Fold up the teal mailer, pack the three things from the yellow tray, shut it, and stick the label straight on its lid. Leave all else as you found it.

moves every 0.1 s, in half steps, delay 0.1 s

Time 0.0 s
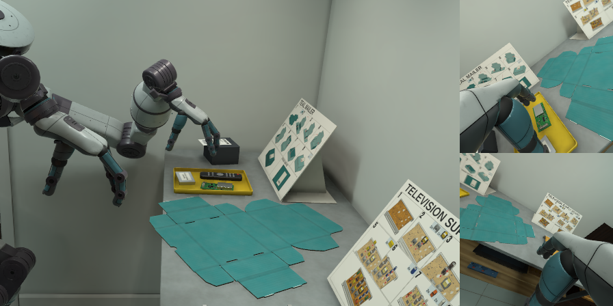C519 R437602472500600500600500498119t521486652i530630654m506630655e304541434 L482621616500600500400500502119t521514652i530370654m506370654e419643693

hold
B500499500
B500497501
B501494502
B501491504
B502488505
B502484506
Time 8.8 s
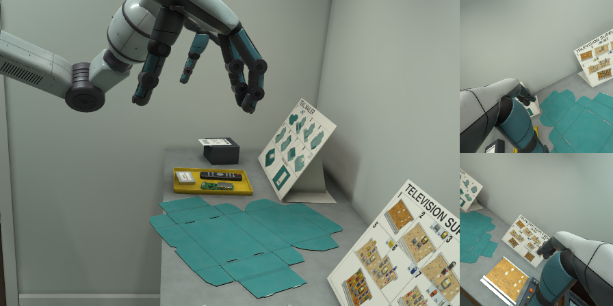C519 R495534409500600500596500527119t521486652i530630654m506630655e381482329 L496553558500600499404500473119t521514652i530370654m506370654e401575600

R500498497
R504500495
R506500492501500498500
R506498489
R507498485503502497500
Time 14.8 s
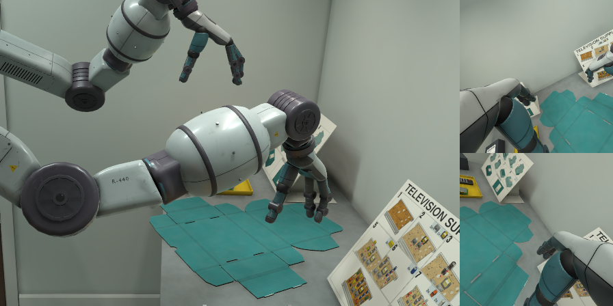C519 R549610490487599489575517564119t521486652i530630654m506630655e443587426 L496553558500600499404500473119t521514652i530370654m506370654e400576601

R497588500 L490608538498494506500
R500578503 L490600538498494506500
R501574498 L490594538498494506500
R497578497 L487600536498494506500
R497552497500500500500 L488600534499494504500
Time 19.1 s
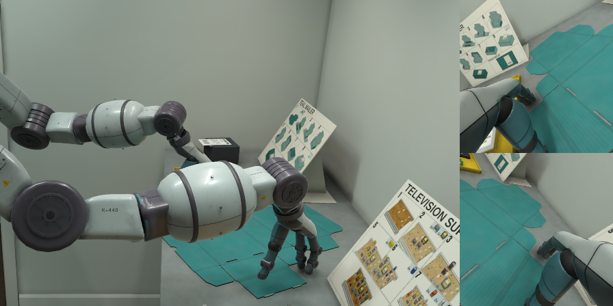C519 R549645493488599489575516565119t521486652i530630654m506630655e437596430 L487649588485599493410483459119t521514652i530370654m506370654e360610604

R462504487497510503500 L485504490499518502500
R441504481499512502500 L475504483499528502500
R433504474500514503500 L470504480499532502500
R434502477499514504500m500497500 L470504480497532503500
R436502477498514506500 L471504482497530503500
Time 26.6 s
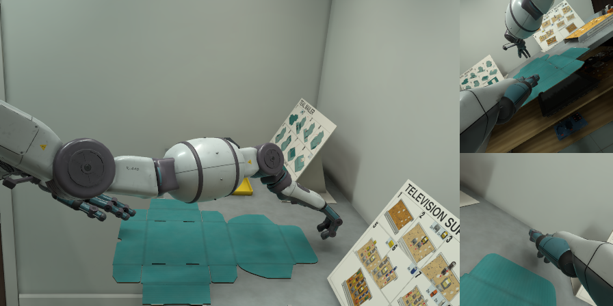C519 R566643533512599500599488506000t582619598i533601630m506605638e438588465 L420654526519598503403519487035t573372592i537323620m506310626e294628591

R501504498t501499501 L501506498
R509528486501500498500 L502538491498500499500t499500500
R515552476501500496500 L504570485500500497500
R512552479 L502568488e484506485
R506530492 L501542493e492502494
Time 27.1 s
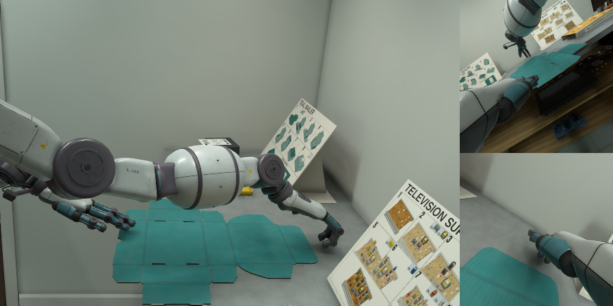C519 R569652530513599501599487506000t583618599i533601630m506605638e438588465 L421664524520598503403520487035t572372592i537323619m506310626e291629588

R503510500 L501524498e496498499
L498522499m500500499e494500498
L497522500m501500499e496500499
L500522500m501501501
hold
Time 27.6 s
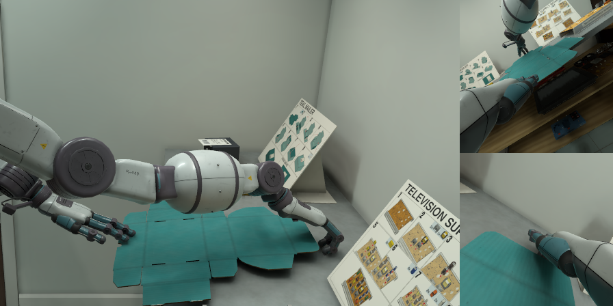C519 R569653530514599501599486506000t583618599i533601630m506605638e438588465 L421670524521598503403521487036t572372592i537323619m506309623e290629588

L500506500
Lm500502503
hold
R497500500 Lm500503504
R486500499 Lm500502502
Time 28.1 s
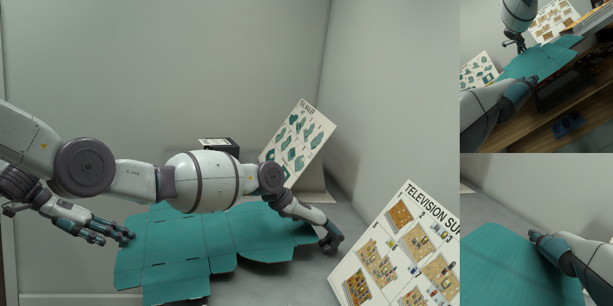C519 R569653530514599501599486506000t583618599i533601630m506605638e438588465 L421671524521598503403521487036t572372592i537323619m506309625e290629588

R475500495 Lm500503503
R468500495
R468498495
R471498497 Lm500503503
R478494498
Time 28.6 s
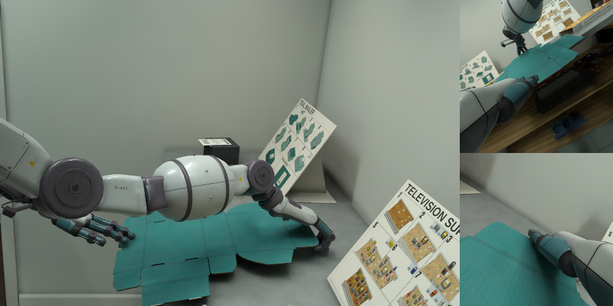C519 R561652529514599501599486506000t583618599i533601630m506605638e433598459 L421671524521598503403521487035t572372592i537323619m506310625e290629588

R488488498e498510480
R496486499e503500487 L500496500
R500492500 L500472500m500502503
R502494501 L507446501
L535442505m500501501
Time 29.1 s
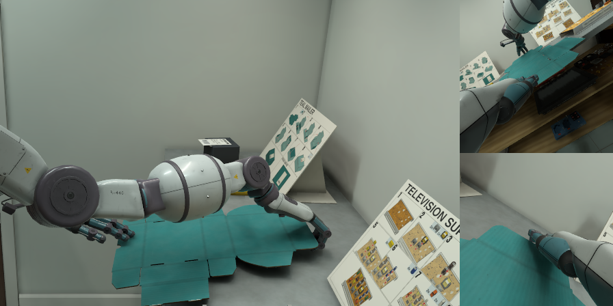C519 R560650529514599501599486506000t583618599i533601630m506605638e433599456 L421665524521598503403521487034t572372592i537323619m506312628e291629588

L569454510500500500500m500499498e571512501
L595476513500500497500m500498497e587512498
L604492515e585510494
L602500513501500496500e581510489
L597502514e574506491
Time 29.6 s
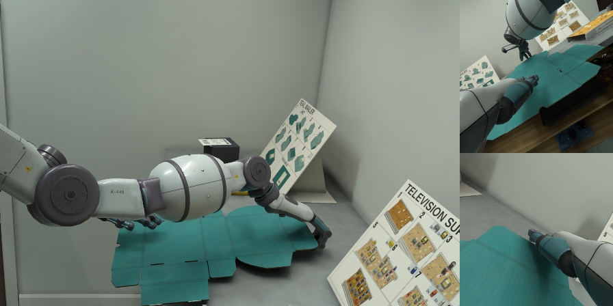C519 R560650529514599501599486506000t583618599i533601630m506605638e433598456 L444659527522597503403522487035t572372592i537323619m506311626e311632587

L571514511499500494500e549504491
L545524508499500494500e520504491
L527534504501500493500e505504491
L523532503501500493500
L514520501
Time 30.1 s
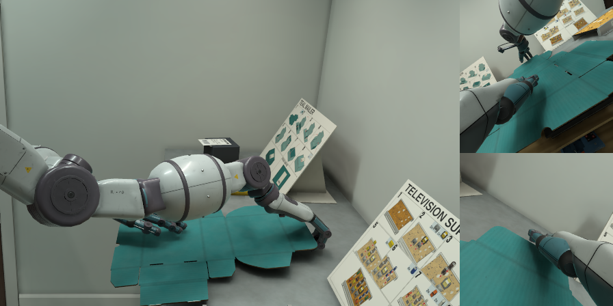C519 R560650529514599501599486506000t583618599i533601630m506605638e433599456 L456665529526596504404526487035t572372592i537323619m506311626e319633585

L506508499
L500502500
hold
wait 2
L500504500
L500510500
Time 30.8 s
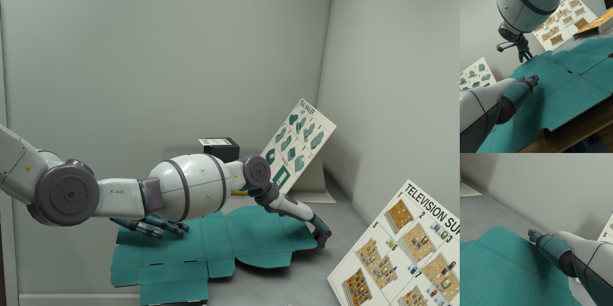C519 R560650529514599501599486506000t583618599i533601630m506605638e433598456 L457666529527596504405527487035t572372592i537323619m506311626e319633584

L500514500m500501501
L500514500
L500514500
L500512500m500502503
L500510500
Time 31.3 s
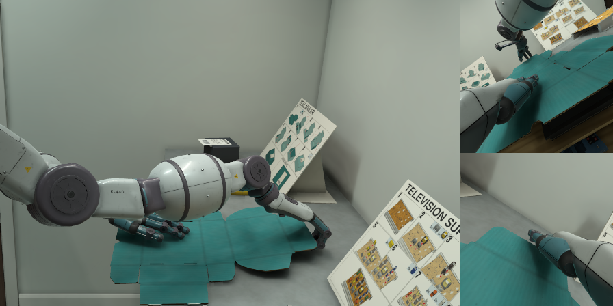C519 R560650529514599501599486506000t583618599i533600630m506605638e433598456 L457669529528596504405528487036t572372592i537323619m506309624e317633583

R500500500
hold
Ri499500500 Lm500504505
hold
R497476495500496503500 L500506500i500501502m500505506
